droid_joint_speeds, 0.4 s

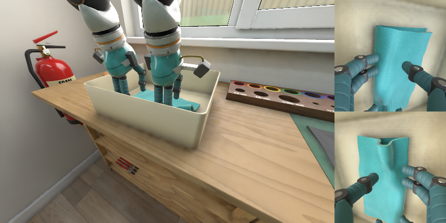R joints 99 10 -85 82 68 -79 -84, 444 139 51, 35 1 -94, -94 -1 -35, 38, tips 0 -28 145, 12 27 147, -12 27 146. L joints 91 78 -98 124 -115 57 75, 446 262 52, 34 0 -94, 94 -1 34, 38, tips 0 28 145, 12 -27 147, -12 -27 146. Torso joints 480. Base. Head 25 35. Camera 188 37 211, 74 35 -57, 42 -91 0

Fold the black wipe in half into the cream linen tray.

[0.10, 0.06, 0.15, -0.01, 0.21, -0.11, -0.14, 0.70, 0.000, 0.000, 0.000, 0.000, 0.000, 0.000, 0.000, 0.000, 0.000, 0.25, 0.07, -0.02, -0.02, 0.41, 0.10, -0.22, 0.70, 0.000, 0.000, 0.000, 0.000, 0.000, 0.000, 0.000, 0.000, 0.000, -0.001, 0.000, 0.000, 0.000, 0.00, 0.00]
